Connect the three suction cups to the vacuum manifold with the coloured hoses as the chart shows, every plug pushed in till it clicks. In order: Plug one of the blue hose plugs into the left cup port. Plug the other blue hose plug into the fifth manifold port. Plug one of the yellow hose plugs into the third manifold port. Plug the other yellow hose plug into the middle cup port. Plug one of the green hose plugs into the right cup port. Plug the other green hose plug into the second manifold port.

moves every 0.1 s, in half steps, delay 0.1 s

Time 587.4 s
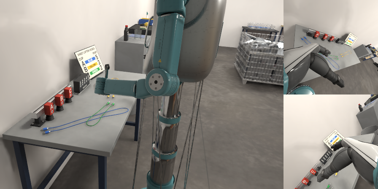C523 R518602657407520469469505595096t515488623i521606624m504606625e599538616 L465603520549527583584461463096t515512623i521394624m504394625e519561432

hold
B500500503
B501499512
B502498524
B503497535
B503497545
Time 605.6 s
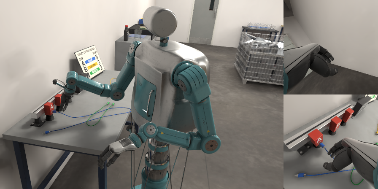C523 R387664558469586458485539591031t515524624i521570625m504569625e468637578 L470651431447582478555552565030t515476624i521431626m504431625e581639462

R489540408545466545500e526510491
R480542419544468539500e502500494
R480538433537474535500e484494499
R483532450528480526500e481492497
R490520469518486517500
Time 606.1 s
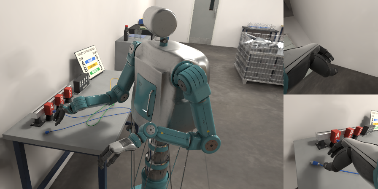C523 R383674538447582479454492589031t515524624i521570625m504569625e474640576 L470651431447582478555553565030t515476624i521431626m504431625e581639462

R495508487
R499502497501498503500
hold
hold
R489502498504498486500t500503500i500498500m500498500
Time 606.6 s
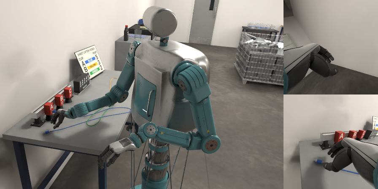C523 R382675535443580481451485586031t515524624i521570625m504569625e473639575 L470651431447582478555553565030t515476624i521431626m504431625e581639462

R481506497512494472500i500499500m500499500
R472508491518490459500t501509498i500495499m500497499
R471512490521488451500t500499500i500500501m500499500
R466510489520486448500t500505499i500496499m500497499
R468512490518488452500t500497501i500500501m500500501
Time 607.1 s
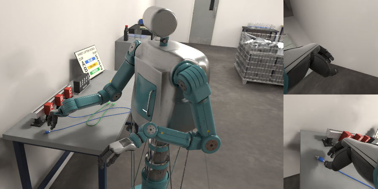C523 R377678534472596490441491580024t515528623i521567625m504567625e463634568 L470651431447582478555553565030t515476624i521431626m504431625e581639462

R474516492515490460500t500503500i500497499m500499500
R482522495513492470500t500497501i500501500m500501500
R491524496507496483500i500501500m500501500
R497524498
R500518500
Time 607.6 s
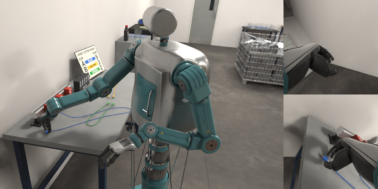C523 R373684533501600500434500575024t515527624i521566625m504567625e449622555 L470651431447582478555553565030t515476624i521431626m504431625e581639462

hold
hold
hold
R501502498499506502500t500505500i500496500m500495500
R502506497499512502500
Ri500495500m500495500
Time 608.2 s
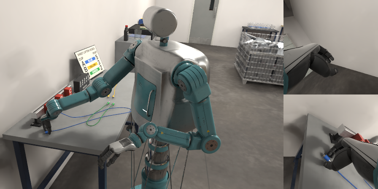C523 R373686533500600500435500576023t515528624i521566625m504566625e449621554 L470651431447582478555553565030t515476624i521431626m504431625e581639462

R501504498502504501500t500504500i500495500m500495500
Rt500504500i500495500m500495500
Rt500504500i500495500m500495500
Rt500499500i500500499m500495500
Ri500501500m500495500
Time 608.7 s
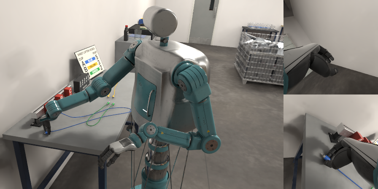C523 R373686532499600500439500579011t515532625i521559626m504557625e449620552 L470651431447582478555553565030t515476624i521431626m504431625e581639462

Rt500502500i500499500m500499500
Rt501510498i500493499m500499499
Rt502517495i499489497m500497498
Rt502522492i499487495m501494497
Ri499486495m501493497
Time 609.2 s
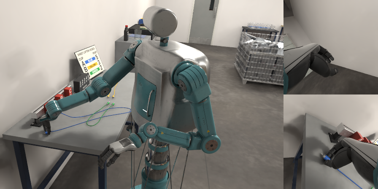C523 R373686532499600500439500579009t515533625i521558626m504555625e448620552 L470651431447582478555553565030t515476624i521431626m504431625e581639462

R504488505
R509458511498502499500
R524442533497504498500
R546448565493508496500e531546586
R565458587489512495500
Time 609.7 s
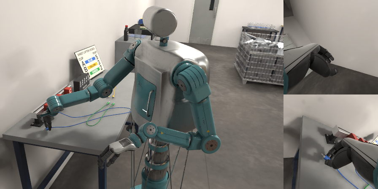C523 R376679535500600499440501580007t515534624i522558626m504555625e451624558 L470651431447582478555552565030t515476624i521431626m504431625e581639462

R572462597489514495500
R576464599490514493500
R576468599490514493500
R573472602490514493500
R572478604488516492500e561510582
